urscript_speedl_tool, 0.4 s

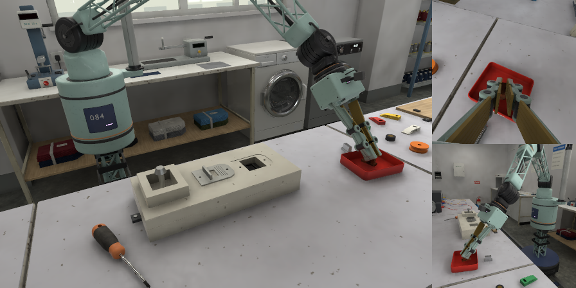R 419 410 727, 37 77 -53, -82 0 -57, 10. Camera 461, -2 45 89, 100 5 0

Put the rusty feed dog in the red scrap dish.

speedl(in_tool([-0.015, 0.000, 0.017, 0.00, 0.00, 0.00]), a=5)
rq_move(255)
